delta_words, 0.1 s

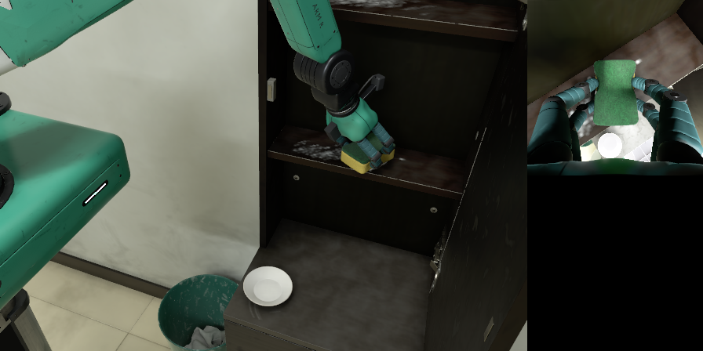R 204 521 764, 43 84 33, 60 0 -80, 46, tips 18 -31 147, 18 31 147, -18 34 147, -18 -33 147. Camera 1394, 0 61 79, 100 0 0

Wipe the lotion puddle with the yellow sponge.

R left 13 down 1 near 10 tipaway 0 close 4t500502500i500498500m500496499r500505499
